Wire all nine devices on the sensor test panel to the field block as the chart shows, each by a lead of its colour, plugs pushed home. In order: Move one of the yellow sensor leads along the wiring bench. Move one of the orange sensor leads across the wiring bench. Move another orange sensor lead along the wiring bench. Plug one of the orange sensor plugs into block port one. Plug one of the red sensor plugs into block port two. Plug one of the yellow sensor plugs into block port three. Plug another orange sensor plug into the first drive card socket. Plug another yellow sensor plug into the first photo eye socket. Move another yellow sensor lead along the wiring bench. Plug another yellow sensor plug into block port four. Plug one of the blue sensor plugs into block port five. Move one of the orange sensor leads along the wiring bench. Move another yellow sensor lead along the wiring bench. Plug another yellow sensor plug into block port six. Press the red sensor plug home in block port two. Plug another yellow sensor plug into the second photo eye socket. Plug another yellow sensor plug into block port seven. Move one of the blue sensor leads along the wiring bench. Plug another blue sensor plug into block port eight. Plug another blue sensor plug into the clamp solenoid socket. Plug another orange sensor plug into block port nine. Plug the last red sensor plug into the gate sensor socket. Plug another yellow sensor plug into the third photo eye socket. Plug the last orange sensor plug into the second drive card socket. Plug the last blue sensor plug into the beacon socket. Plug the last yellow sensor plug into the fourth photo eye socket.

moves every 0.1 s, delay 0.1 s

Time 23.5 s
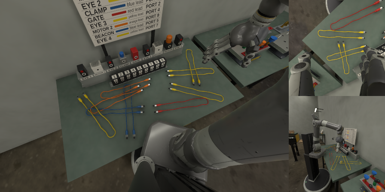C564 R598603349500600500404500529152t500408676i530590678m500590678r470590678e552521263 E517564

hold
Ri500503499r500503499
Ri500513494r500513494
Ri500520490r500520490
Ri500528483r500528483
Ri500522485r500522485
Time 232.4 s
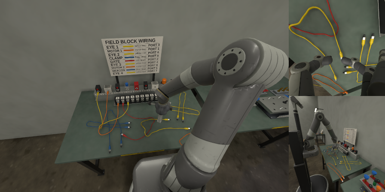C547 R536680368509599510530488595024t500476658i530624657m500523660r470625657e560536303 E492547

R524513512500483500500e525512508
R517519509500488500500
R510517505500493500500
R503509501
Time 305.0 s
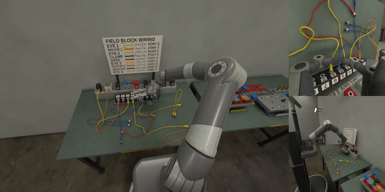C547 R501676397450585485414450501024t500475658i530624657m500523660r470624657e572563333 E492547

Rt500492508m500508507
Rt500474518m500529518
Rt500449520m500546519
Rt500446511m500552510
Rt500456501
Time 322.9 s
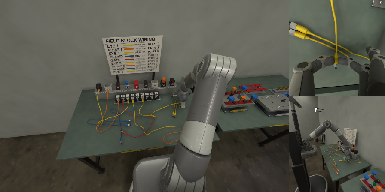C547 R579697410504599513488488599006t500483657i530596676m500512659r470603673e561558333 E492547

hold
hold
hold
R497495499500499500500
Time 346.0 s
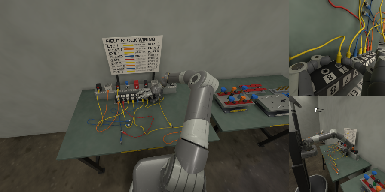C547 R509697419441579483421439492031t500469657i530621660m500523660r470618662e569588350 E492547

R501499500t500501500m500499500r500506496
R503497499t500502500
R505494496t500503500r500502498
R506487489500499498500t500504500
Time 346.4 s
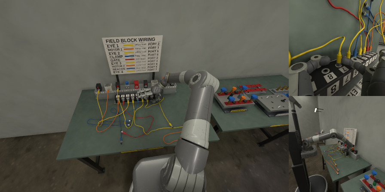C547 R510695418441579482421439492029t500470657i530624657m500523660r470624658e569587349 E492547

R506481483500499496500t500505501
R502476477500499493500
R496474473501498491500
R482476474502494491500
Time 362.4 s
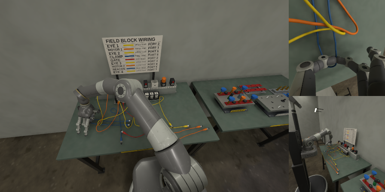C547 R393697362490597477482476405000t500487659i530598675m500506661r470594676e482589341 E492547

R488492483500498500500
R484489478500497500500i500497501
R480486473500496500500
R477484469500496500500
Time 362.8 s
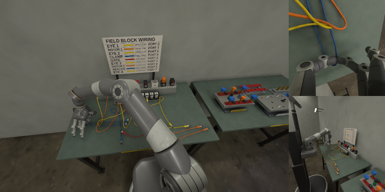C547 R387693353491597477485476404000t500487659i530594676m500506661r470594676e477587337 E492547

R477484467500496500500
R478484468500497500500
R479483468500498500500
R483482467
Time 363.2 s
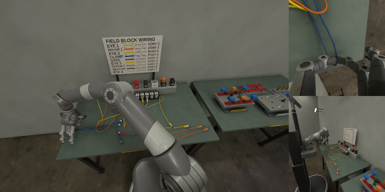C547 R377686339492597476490476404000t500487659i530594676m500506661r470594676e471585330 E492547

R488481465500501500500
R493479468500503500500
R498474473500505501500
R503468480500507501500
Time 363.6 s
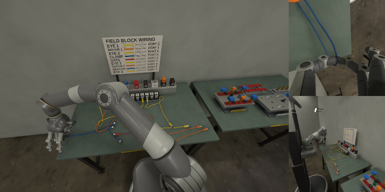C547 R372677325492597477487476404000t500487659i530594676m500506661r470594676e471577324 E492547

R507462488499508500500
R508457496499509500500
R509453503500509499500
R511450506500509499500
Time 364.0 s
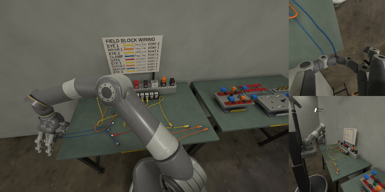C547 R374659320488597479475476406000t500487659i530594676m500506661r470594676e478564319 E492547

R511450507499509500500
R511450507499510500500
R511450507500510499500
R511450506500509499500
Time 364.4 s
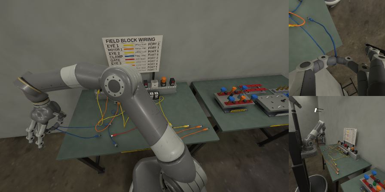C547 R379637323484597480461476411000t500487659i530594676m500506661r470594676e486553314 E492547

R510450507500509499500
R510450508500510500500
R511451508499509500500
R510455507499508499500
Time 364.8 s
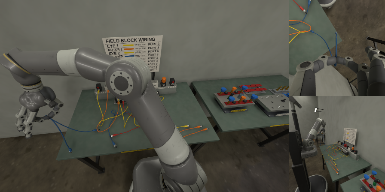C547 R383617326482597483450476417000t500487659i530594676m500506661r470594676e491548310 E492547

R508463505500507499500
R505472503500506499500
R504480502500504500500
R503489502500502500500
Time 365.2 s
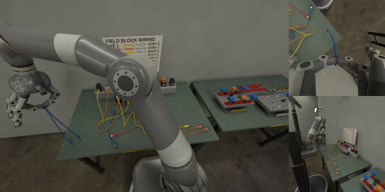C547 R387599329480597485440476424000t500487659i530594676m500506661r470594676e493544307 E492547

hold
hold
hold
hold
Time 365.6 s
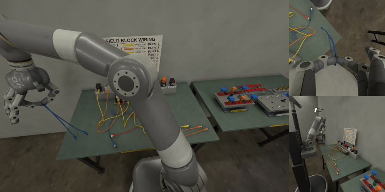C547 R387597329480597485439476424000t500487659i530594676m500506661r470594676e494544307 E492547

hold
hold
hold
hold
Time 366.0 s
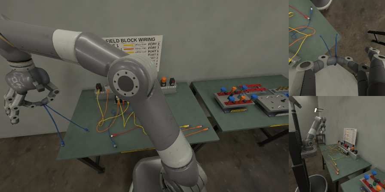C547 R387597329480597485439476424000t500487659i530594676m500506661r470594676e493544307 E492547

hold
hold
hold
hold
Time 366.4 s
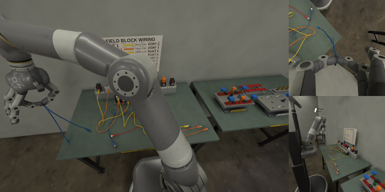C547 R387597329480597485439476424000t500487659i530594676m500506661r470594676e493544307 E492547

hold
hold
hold
hold
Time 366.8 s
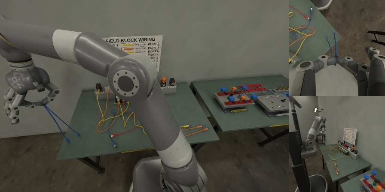C547 R387597329480597485439476424000t500487659i530594676m500506661r470594676e493544307 E492547

hold
hold
hold
hold
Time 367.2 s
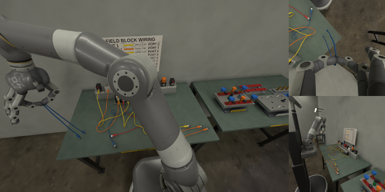C547 R387597329480597485439476424000t500487659i530594676m500506661r470594676e493544307 E492547

hold
hold
hold
hold
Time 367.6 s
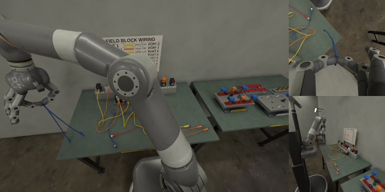C547 R387597329480597485439476424000t500487659i530594676m500506661r470594676e493544307 E492547

hold
hold
hold
hold
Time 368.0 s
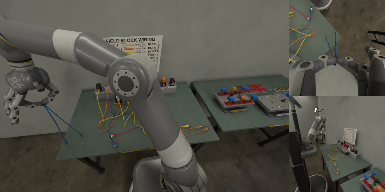C547 R387597329480597485439476424000t500487659i530594676m500506661r470594676e493544307 E492547

hold
hold
hold
hold
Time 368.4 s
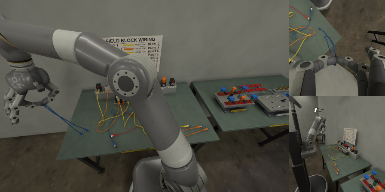C547 R387597329480597485439476424000t500487659i530594676m500506661r470594676e493544307 E492547

hold
hold
hold
hold
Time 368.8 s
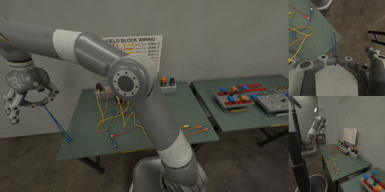C547 R387597329480597485439476424000t500487659i530594676m500506661r470594676e493544307 E492547

hold
hold
hold
hold
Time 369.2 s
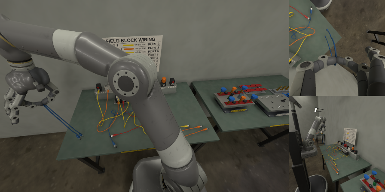C547 R387597329480597485439476424000t500487659i530594676m500506661r470594676e493544307 E492547

hold
hold
hold
hold
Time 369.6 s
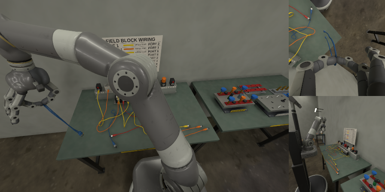C547 R387597329480597485439476424000t500487659i530594676m500506661r470594676e493544307 E492547

hold
hold
hold
hold
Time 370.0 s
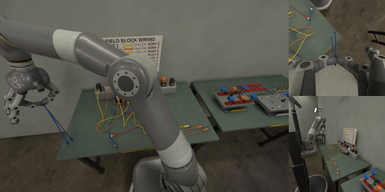C547 R387597329480597485439476424000t500487659i530594676m500506661r470594676e493544307 E492547

hold
hold
hold
hold
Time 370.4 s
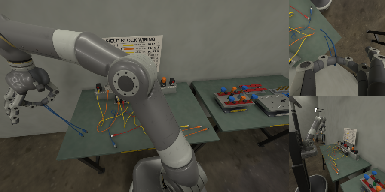C547 R387597329480597485439476424000t500487659i530594676m500506661r470594676e493544307 E492547

hold
hold
hold
hold
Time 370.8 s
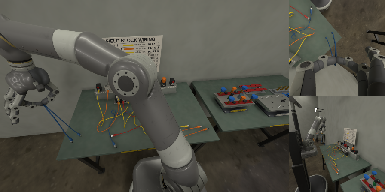C547 R387597329480597485439476424000t500487659i530594676m500506661r470594676e493544307 E492547

hold
hold
hold
hold
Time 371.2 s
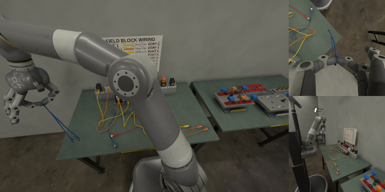C547 R387597329480597485439476424000t500487659i530594676m500506661r470594676e493544307 E492547

hold
hold
R504498501500501500500
R508497503
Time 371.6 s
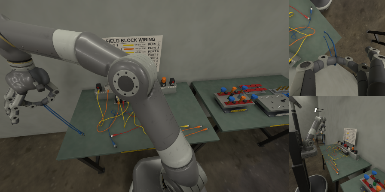C547 R388597329480597485439476425000t500487659i530594676m500506661r470594676e494544306 E492547

R513495504500502500500
R517494505500504500500
R523492507500505500500
R528491508500505499500
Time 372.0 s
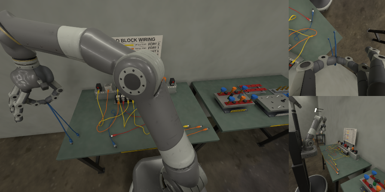C547 R394595331479597486436476427000t500487659i530594676m500506661r470594676e501539304 E492547

R533490510500506499500
R537490511500507500500
R543490513500507500500
R549490514500508499500
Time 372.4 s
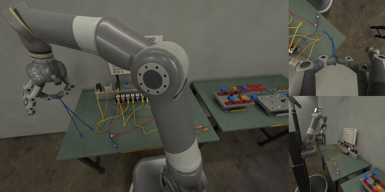C547 R409591336478597488429476434000t500487659i530594676m500506661r470594676e513532296 E492547

R554491516499508499500
R558491517499509499500
R562492518500510499500
R563492518500509499500
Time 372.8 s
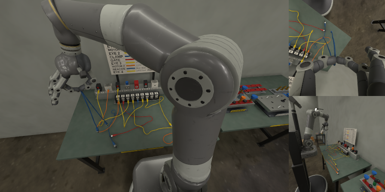C547 R434587343476597491421475445000t500487659i530594676m500506661r470594676e525527281 E492547

R563494518499509499500
R565496519499509498500
R566498519500509498500
R565499519500508499500
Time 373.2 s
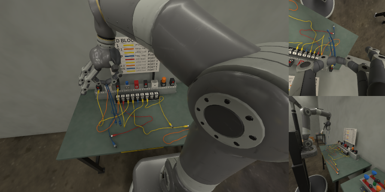C547 R463585351475597495413475456000t500487659i530594676m500506661r470594676e530525268 E492547

R565501520500508498500
R566502521499508498500
R566502521499507498500
R565503521500507498500
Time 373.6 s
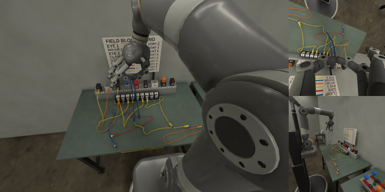C547 R488585358475597497409476466000t500487659i530594676m500506661r470594676e531525265 E492547

R565504522500507498500
R564504523500506498500
R564505524500506498500
R564506524500506497500
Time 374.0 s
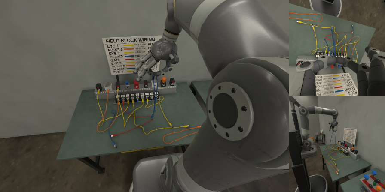C547 R521587369476597500405477477000t500487659i530594676m500506661r470594676e534525272 E492547

R564506524500506497500
R564506524501506497500
R564507525501506497500
R563507525501506497500
